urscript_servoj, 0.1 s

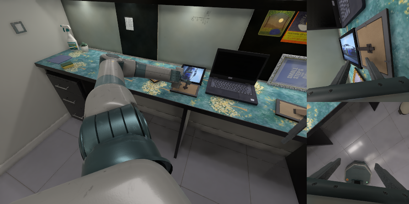R joints 106 4 -101 83 -73 83 -103, 596 87 205, 0 0 -100, 0 -100 0, 128. L joints 5 83 -24 94 20 -47 -6, 586 805 70, 61 57 -55, -41 -37 -83, 56. Torso joints 721. Head 69 41. Camera 85 82 604, 27 70 -66, 93 -36 0
servoj([1.8499, 0.0634, -1.7566, 1.4475, -1.2732, 1.4439, -1.8025]) # right
rq_move(0) # right
servoj([0.0821, 1.4548, -0.4148, 1.6433, 0.3569, -0.8187, -0.1005]) # left
rq_move(144) # left
set_torso([0.721])
set_head([1.2022, 0.7218])

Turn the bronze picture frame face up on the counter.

servoj([0.0808, 1.4114, -0.4205, 1.6137, 0.3175, -0.8057, -0.1001]) # left
